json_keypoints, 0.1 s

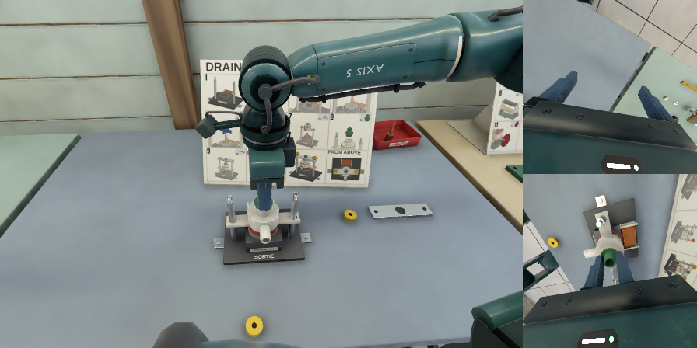R 405 -110 937, 0 0 -100, 98 -20 0, 22. L 401 348 1014, 0 0 -100, 0 100 0, 110. Base. Head -16 42. Camera 110 -23 1265, 72 -20 -67, -27 -96 0
{"right": {"points": [404.8, -110.4, 1056.7, 384.3, -105.6, 936.7, 425.5, -114.3, 936.7]}, "left": {"points": [401.4, 348.0, 1134.2, 401.4, 412.9, 1014.1, 401.5, 282.9, 1014.2]}, "base": [0.0, 0.0, 0.000], "head": [-0.274, 0.729]}

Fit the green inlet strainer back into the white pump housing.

{"right": {"points": [404.8, -110.5, 1056.7, 379.7, -104.6, 936.7, 430.3, -115.2, 936.7]}, "left": {"points": [401.5, 348.0, 1134.2, 401.5, 412.9, 1014.2, 401.5, 282.9, 1014.3]}, "base": [0.1, -0.1, 0.000]}
